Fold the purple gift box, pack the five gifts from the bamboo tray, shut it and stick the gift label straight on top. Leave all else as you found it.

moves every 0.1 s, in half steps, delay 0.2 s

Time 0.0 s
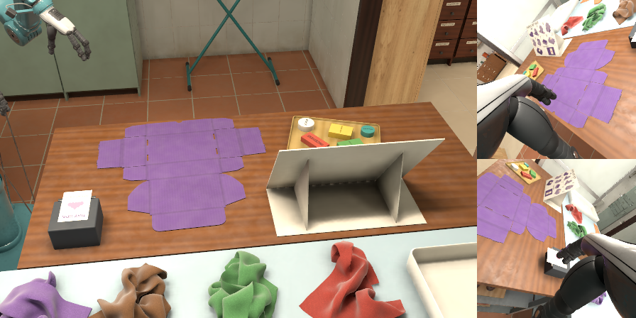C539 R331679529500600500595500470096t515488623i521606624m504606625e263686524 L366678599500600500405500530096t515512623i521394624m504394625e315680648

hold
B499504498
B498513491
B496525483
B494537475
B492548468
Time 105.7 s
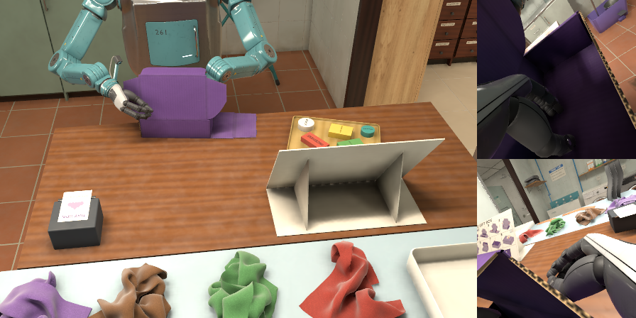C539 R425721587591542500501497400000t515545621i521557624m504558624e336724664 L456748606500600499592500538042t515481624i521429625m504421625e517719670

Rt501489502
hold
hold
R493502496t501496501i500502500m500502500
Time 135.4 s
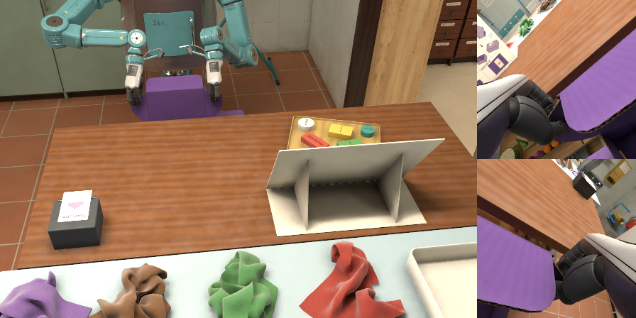C539 R404742638500600500480500402000t516538623i522550625m503550625e336685662 L473743646500600499482501598000t514461624i520450625m503449625e503740712

R503410474e505454496 L507410474e598372417
R504402472e506450497 L509404475e579366427
R502394471e508446498 L508394473e552368439
R503390470e511436501 L509390471e531376451
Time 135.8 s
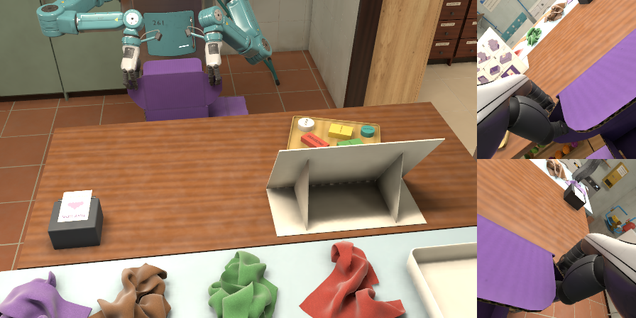C539 R405723633500600501480501402000t516538623i522550625m503550625e337675662 L474723641500600499482501598000t514461624i520450625m501450625e520716694

R504400459e514428503 L510398462e518386462
R508426436e521446500 L511426438e513398473
R510458412e529474493 L515456410e508412482
R513486393e538496489 L518484393e494440483
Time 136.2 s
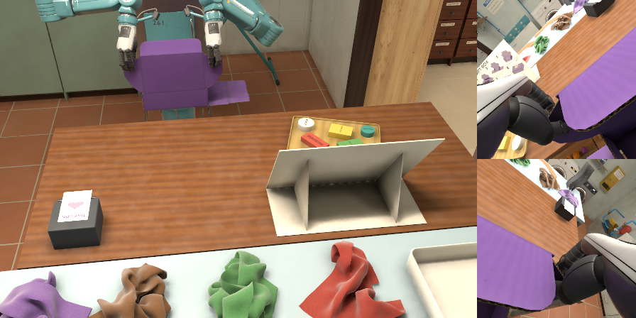C539 R406702626500600501480501402000t516538623i522549625m503550625e340662662 L475702634500600500482500598000t515461624i520450625m502450625e524692685

R512502404 L518500405t503471485m504511493e482470483
R504506443t503529486 L512504445
L506500481
Lm502510495
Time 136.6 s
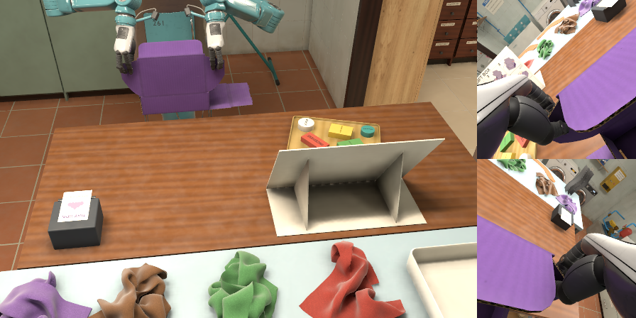C539 R409699608500600502480502402000t516538623i522550625m503550625e347662660 L477699615500600501482499598000t515461623i520450625m502450625e522684682

R497502496497502501500
hold
R499502497
B501501500
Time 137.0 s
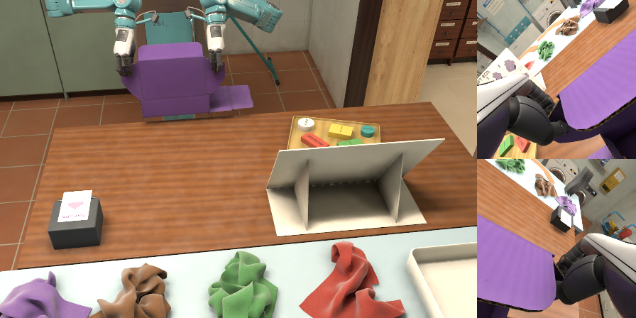C539 R408699607500600501480500402000t516538624i522549625m503550625e347662660 L477699614500600500482500598000t515461623i520450625m504449625e522684682

B510501500
B525500500
B539500500
B546500500
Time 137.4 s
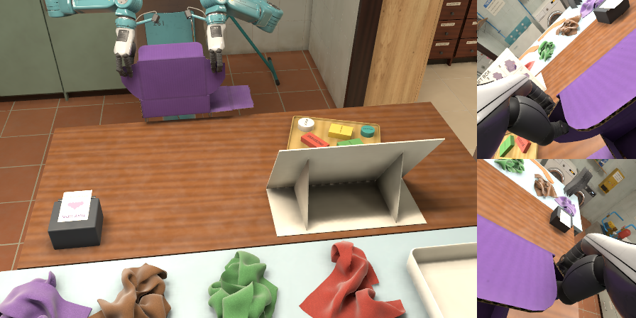C539 R409699606499600500480500402000t516538624i522549625m503550625e347662658 L478698614500600499482501598000t515461623i520450625m504449625e522684681

B543500500
B531500500
B514500500
hold
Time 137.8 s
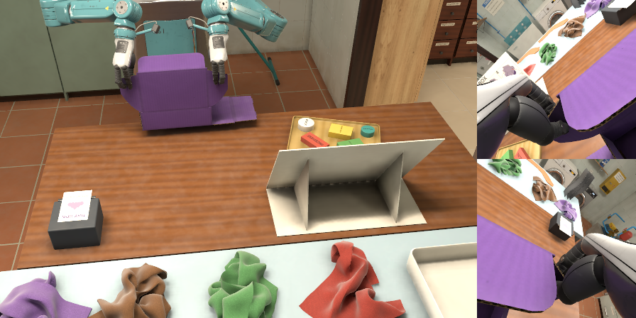C539 R412699585499600501480501402000t516538624i522549625m503550625e350662637 L481699593500600500482500598000t515461623i520450625m504449625e525684660

hold
hold
hold
hold
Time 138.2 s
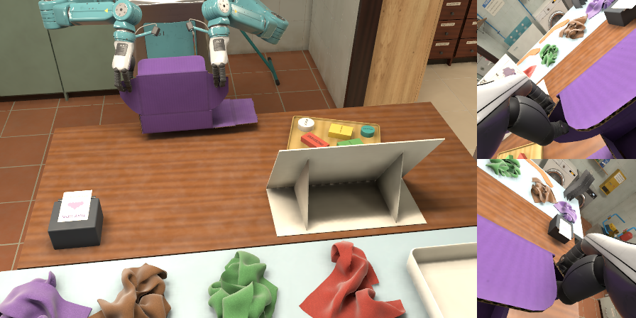C539 R412699585499600500480500402000t516538624i522549625m503550625e350662637 L481699592500600499482501598000t515461623i520450625m504449625e525684660

hold
R500516500 L500516500500500500500
R500534500 L498534499
R503542499 L498540499
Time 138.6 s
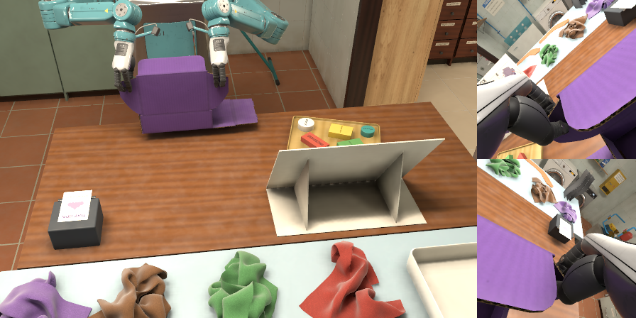C539 R412699584499600500480500402000t516538623i522549625m503550625e350662637 L481699592500600499482501598000t515461623i520450625m504449625e525685660

R501536498 L498536499
R502526501 L500526500
R502518501 L500518500
R500510500 L498510499
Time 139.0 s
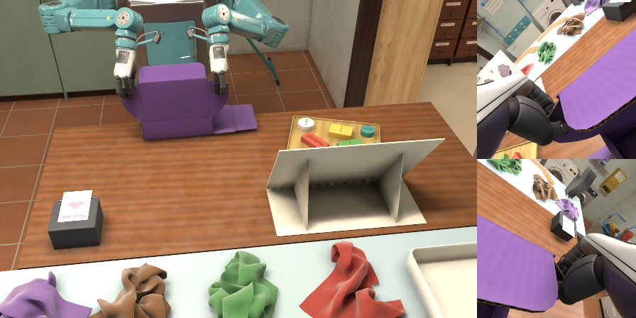C539 R412707584499600500479500402000t515538623i521550625m503550625e350666636 L481707592500600500482500598000t514461623i520450625m504449625e526689661

L498506499
hold
hold
R499500497
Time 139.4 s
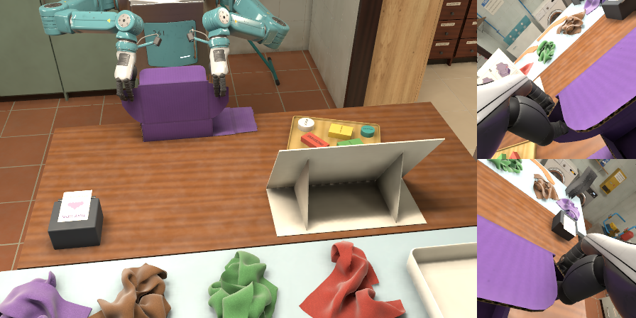C539 R412707584500600500479500402000t515538623i521549625m503550625e349667636 L481708592500600499482501598000t514461623i520450625m504449625e526690661

R499500497500500500500
hold
R500502500t503529486i497481490m502490495
hold
R500500500
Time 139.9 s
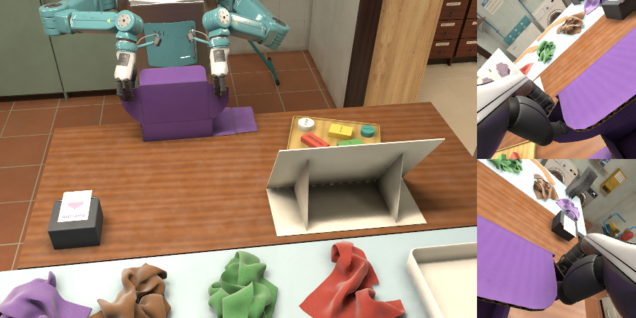C539 R412707584500600500480500402000t515538623i522549625m503550625e349667636 L481708592500600499482501598000t514461623i520450625m504449625e526690661

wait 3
Rt502523490i497484492m502492495
Rt501509497i499494498m501497499
Rt500499500i500501500m499500500
Rt500499500m499501500
Rt500499500i500502500m499502500
Rt500499500i500502500m500503500
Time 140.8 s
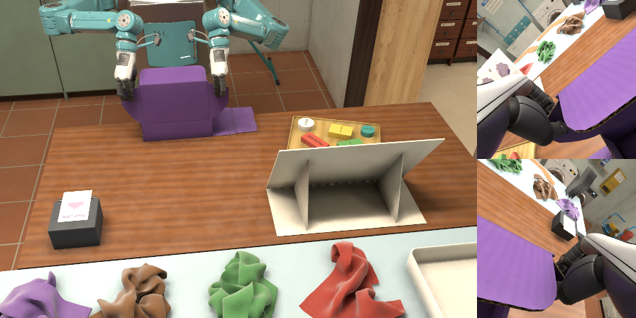C539 R412707584500600500479500402000t515536624i522551626m503551626e349667636 L481708592500600499482501598000t514461623i520450625m504449625e526690661

Rt500496500i500508501m500506500
Rt500489500i500516501m501513500
Ri499515500m501513499
Rt500494500i499508499m501509500
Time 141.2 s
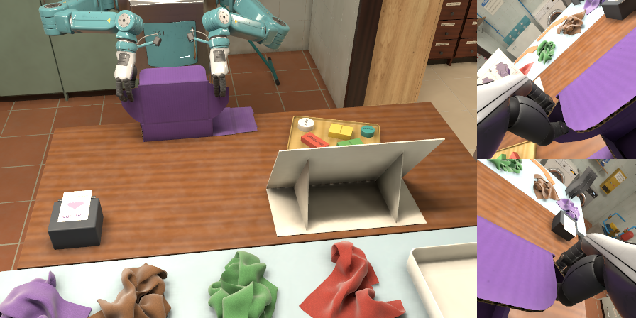C539 R412707584500600500479500402008t515533624i522556626m502556626e349667636 L481708592500600499482501598000t514461623i520450625m504449625e526690661

Rt500499500m501504500
hold
R496502500
R466506504
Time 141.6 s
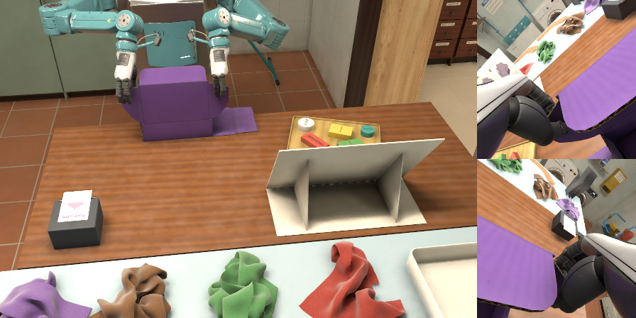C539 R412707584500600500479500402026t515526624i521567625m504567625e349667636 L481708592500600499482501598000t514461623i520450625m504449625e526690661

R431510510502500501500
R411510522
R408508530500498500500t500498500i500502500m500502500
R431510535498486499500
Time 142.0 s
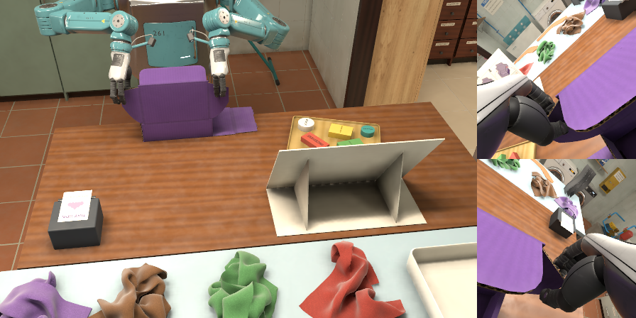C539 R403709586499600500479500402026t515526624i521567625m504568625e338668640 L481708592500600499482501598000t514461623i520450625m504449625e526690661

R457514536496474498500i500502500e429510543
R483512534495466497500e442508539
R498510529496464495500e454506534
R505510523496464495500e464512528
